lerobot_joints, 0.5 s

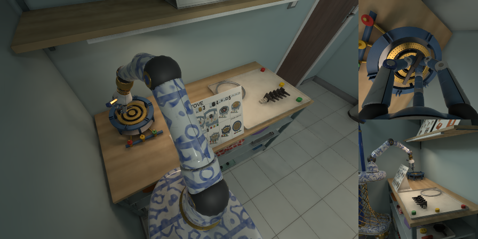R joints 1 44 13 82 11 40 -3, 653 145 972, 21 30 -93, 97 1 23, 2, tips 0 -14 146, 5 5 145, -5 5 146. Torso joints 582. Base. Camera 7 117 1600, 55 -28 -79, -46 -89 0
{"j1.pos": 0.8, "j2.pos": 44.1, "j3.pos": 12.6, "j4.pos": 81.7, "j5.pos": 11.2, "j6.pos": 40.5, "j7.pos": -2.8, "grip.pos": 2, "thumb_x.pos": 0.0, "thumb_y.pos": -13.6, "thumb_z.pos": 146.5, "index_x.pos": 5.3, "index_y.pos": 4.6, "index_z.pos": 145.4, "middle_x.pos": -5.2, "middle_y.pos": 4.7, "middle_z.pos": 145.9, "t1.pos": 582.3, "forward.pos": 0.0, "left.pos": 0.0, "turn_left.pos": 0.0}

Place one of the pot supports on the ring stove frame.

{"j1.pos": -7.6, "j2.pos": 51.2, "j3.pos": 10.2, "j4.pos": 68.6, "j5.pos": 9.3, "j6.pos": 44.4, "j7.pos": 4.8, "grip.pos": 9, "thumb_x.pos": 0.0, "thumb_y.pos": 6.3, "thumb_z.pos": 134.9, "index_x.pos": -15.5, "index_y.pos": -9.1, "index_z.pos": 128.8, "middle_x.pos": 15.9, "middle_y.pos": -9.8, "middle_z.pos": 127.8, "t1.pos": 582.4, "forward.pos": 0.0, "left.pos": 0.2, "turn_left.pos": 0.0}
